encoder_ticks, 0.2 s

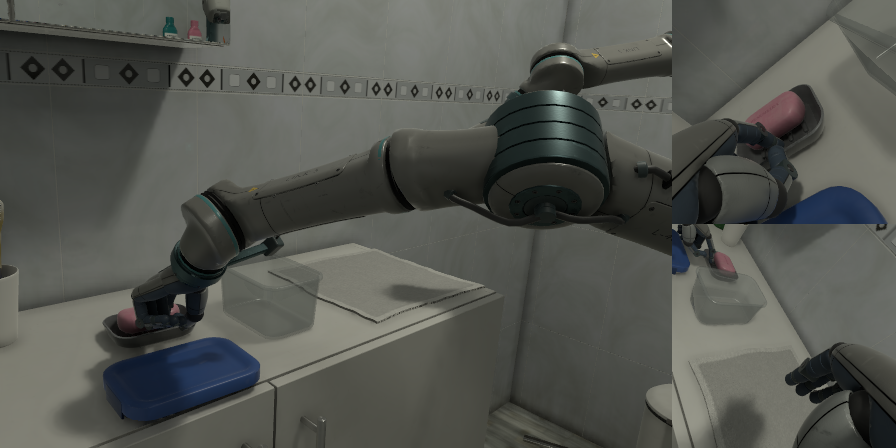R joints 152 29 53 109 100 56 -153, 499 0 1017, 0 0 -100, 90 44 0, 93, tips 15 -10 122, 21 103 119, 4 105 123, -13 105 119, -28 101 98. L joints 123 47 22 60 -26 -38 -8, 678 466 825, 1 0 -100, -100 2 -1, 0, tips 32 -78 94, 29 -110 115, 5 -29 74, -8 -26 68, -19 -29 64. Torso joints 676. Camera 107 865 1167, 60 -76 -24, -77 -63 6
3774,2379,2651,3288,3189,2690,307,93,15,-10,122,21,103,119,4,105,123,-13,105,119,-28,101,98,3447,2582,2299,2730,1748,1618,1960,0,32,-78,94,29,-110,115,5,-29,74,-8,-26,68,-19,-29,64,676

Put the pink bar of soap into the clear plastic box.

3774,2379,2651,3288,3189,2690,307,93,15,-10,122,21,103,119,4,105,123,-13,105,119,-28,101,98,3466,2616,2304,2754,1744,1605,1923,0,32,-78,94,29,-107,116,5,-29,74,-9,-26,69,-19,-29,65,676
